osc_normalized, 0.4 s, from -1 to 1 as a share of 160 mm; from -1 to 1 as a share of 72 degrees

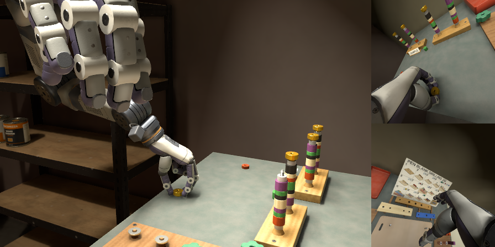R 633 53 356, 0 0 -100, 100 0 0, 96, tips 15 -12 123, 21 106 124, 4 106 125, -13 107 122, -28 104 102. L 291 454 16, 1 0 -100, -66 -75 0, 18, tips 15 -30 124, 24 -62 126, 6 -63 125, -10 -40 60, -21 -40 54. Camera 870 -72 387, -70 67 -25, 69 72 0

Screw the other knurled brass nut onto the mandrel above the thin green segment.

[0.000, 0.000, 0.000, 0.000, 0.000, 0.000, -1.00, 0.000, 0.000, 0.000, 0.000, 0.000, 0.000, 0.000, 0.000, 0.000, 0.000, 0.000, 0.000, 0.000, 0.000, 0.000, 0.053, -0.009, 0.121, -0.001, 0.000, 0.021, 0.93, 0.005, -0.008, -0.006, 0.000, 0.000, 0.000, 0.000, 0.000, 0.000, 0.001, -0.010, -0.018, -0.003, -0.008, -0.021]
